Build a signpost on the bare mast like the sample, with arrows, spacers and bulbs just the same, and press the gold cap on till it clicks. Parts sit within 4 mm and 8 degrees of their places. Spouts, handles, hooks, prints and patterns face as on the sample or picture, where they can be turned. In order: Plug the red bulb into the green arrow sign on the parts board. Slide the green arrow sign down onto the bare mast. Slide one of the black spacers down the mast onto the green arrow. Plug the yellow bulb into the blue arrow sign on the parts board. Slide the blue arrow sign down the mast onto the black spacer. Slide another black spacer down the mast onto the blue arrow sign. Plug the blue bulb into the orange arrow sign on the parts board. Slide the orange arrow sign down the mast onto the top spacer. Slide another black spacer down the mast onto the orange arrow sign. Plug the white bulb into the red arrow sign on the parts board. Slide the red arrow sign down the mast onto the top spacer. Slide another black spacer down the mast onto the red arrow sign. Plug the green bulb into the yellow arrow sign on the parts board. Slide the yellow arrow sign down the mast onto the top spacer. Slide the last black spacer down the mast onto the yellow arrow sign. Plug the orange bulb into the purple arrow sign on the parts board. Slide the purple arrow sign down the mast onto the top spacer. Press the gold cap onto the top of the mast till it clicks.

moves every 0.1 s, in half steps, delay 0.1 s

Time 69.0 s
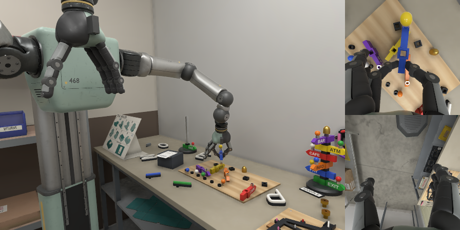C508 R452504369499600500563500577126t500425645i523574647m500574647r477574647e379422353 L558596539506594533599500483008t500513644i523422645m500487646r477417643e517486563

L499466614500482500500
L501464614500482500500
L501464614502482500500
L499462614502482500500
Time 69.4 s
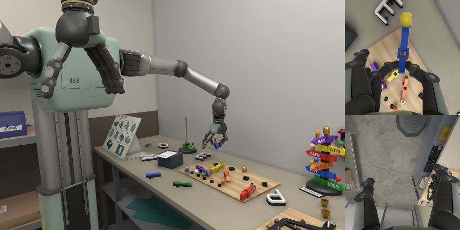C508 R452504369499600500563500577126t500425645i523574647m500574647r477574647e379422353 L559589564501594534600500497008t500513644i523422645m500487646r477417643e507481575

L497460612500480500500
L495458610500480500500
L493456612502480500500
L491456610502478498500
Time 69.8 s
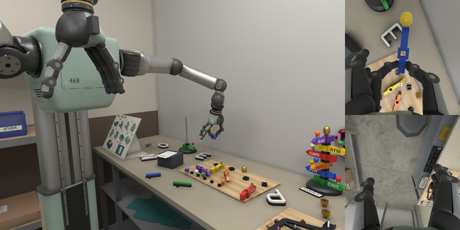C508 R452504369499600500563500577126t500425645i523574647m500574647r477574647e379422353 L559582586496594534599500510008t500513644i523422645m500487646r477417643e500477582

L487454608500476498500
L481450609500476500500
L475450605502476500500
L467446601502472500500e502504502
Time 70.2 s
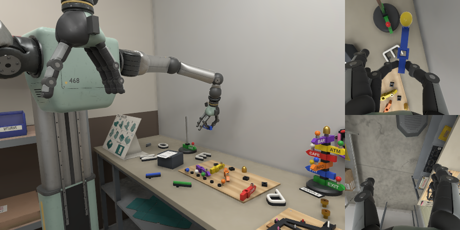C508 R452504369499600500563500577126t500425645i523574647m500574647r477574647e379422353 L557571614490594532596500529008t500513644i523422645m500487646r477417643e496475584

L457442597502470500500e504498494
L448442587500472500500e504484496
L440444578502472500500e504476496
L440450560502474500500e498474498
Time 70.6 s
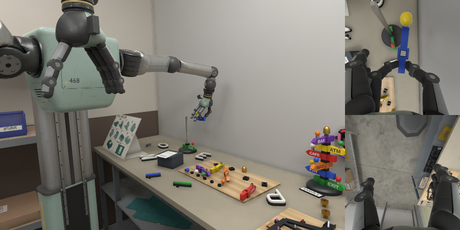C508 R452504369499600500563501577126t500425645i523574647m500574647r477574647e379422353 L548559635483594529587500549008t500513644i523422645m500487646r477417643e496474584

L445458544502480500500e492474502
L461472525502486500500i500501500m500546465r500502501e494484502
L474482513500492500500e498490500
L484492506500496500500e504496498
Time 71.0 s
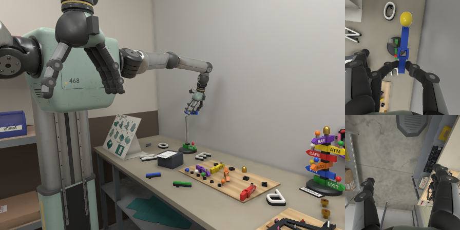C508 R452504369499600500563500577126t500425645i523574647m500574647r477574647e379422353 L537551646479594527579500562008t500513644i523422645m500487646r477417643e494468585

L490494504e502492498
hold
L494496500500500500500
hold
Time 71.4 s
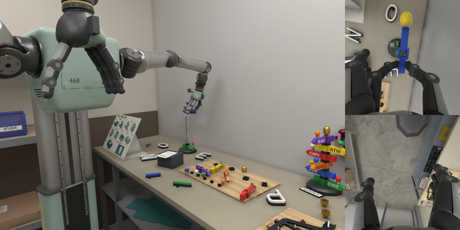C508 R452504369499600500563501577126t500425645i523574647m500574647r477574647e379422353 L535550647478594527577500563008t500513644i523423645m500487646r477419644e494466585

Le506496496
hold
hold
hold
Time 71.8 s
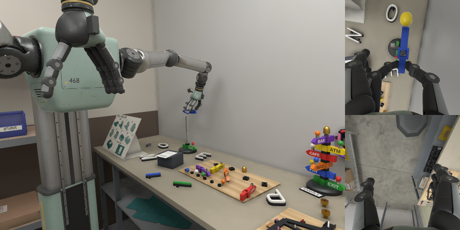C508 R452504369499600500563501577126t500425645i523574647m500574647r477574647e379422353 L535550647478594526577500563008t500513644i523423645m500487646r477419644e494465584

L486498498502498500500e488486504
L474502497e476476511
L464502495500498500500e470468511
L460504495500496500500e472470509
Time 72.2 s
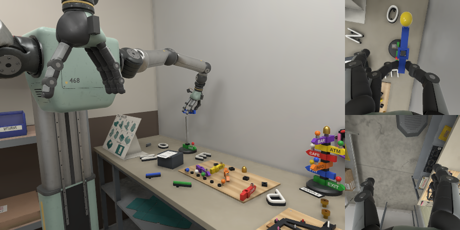C508 R452504369499600500563501577126t500425645i523574647m500574647r477574647e379422353 L533550647478594527577500564008t500513644i523423645m500487646r477419644e491462586

L464506495e476476507
L470512495500498500500
L482516497
L494518498
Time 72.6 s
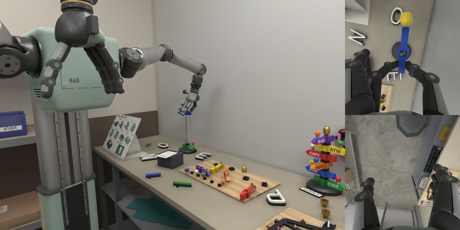C508 R451504369499600500563500577126t500425645i523574647m500574647r477574647e379422353 L526552646477594527575500566008t500513644i523423645m500487646r477419644e485457588

L498520498
L498516500
L496508500
L494500498
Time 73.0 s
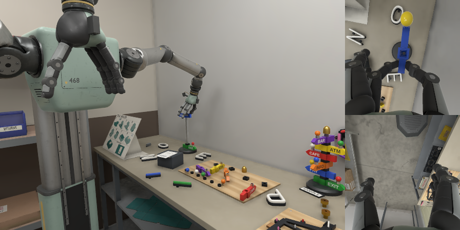C508 R452504369499600500563501577126t500425645i523574647m500574647r477574647e380422353 L526557646477594527575500566008t500513644i523423645m500487646r477419644e486459588

hold
hold
L496512500502500502500t500473484m500543468r500501500
L498530502504500504500t500478489i500501501m500537476
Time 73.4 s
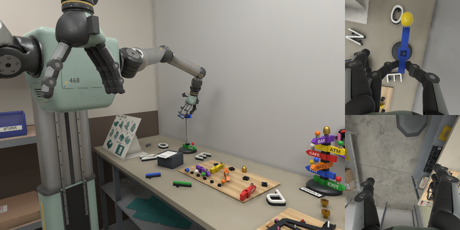C508 R452504369499600500563501577126t500425645i523574647m500574647r477574647e379422353 L526557646477594527575500566008t500513644i523423645m500487646r477419644e486459588

L498544500508498506500t500483493m500530483r500502501
L496554500510498508500t500486495m500526487r500503501
L496558500510500510500t500488496m500523489
L498556500512500510500t500489495m500520490
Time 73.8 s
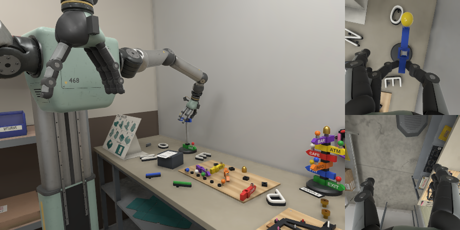C508 R452504369499600500563500577126t500425645i523574647m500574647r477574647e379422353 L526566646473591531575500566009t500514644i523423645m500488646r477421645e491465586

L498554500512500510500t500490496i500499500m500518492
L498554498512500510500m500517492
L498556500512500510500t500491497m500516493
L498556500512500510500m500515493
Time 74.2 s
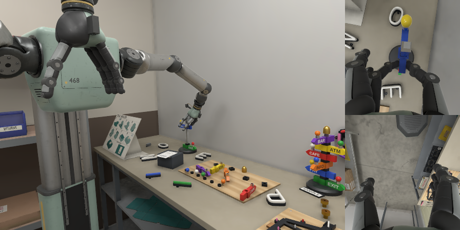C508 R452504369499600500563500577126t500425645i523574647m500574647r477574647e379422353 L526579645466586538575500566009t500515645i523422645m500487646r477423645e499475582

L498554500510502510500t500492497
L498554500510502508500m500514494
L498552500508500506500
L498546500
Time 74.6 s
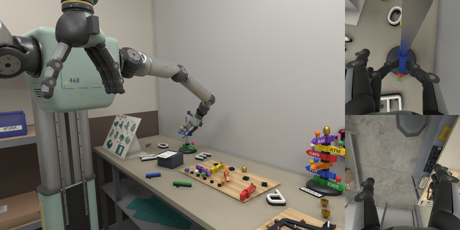C508 R452504369499600500563500577126t500425645i523574647m500574647r477574647e379422353 L526591645460580545575500566010t500515645i523422646m500487646r477423645e507490574

L498542500
L498540500
L498532500
L500522500
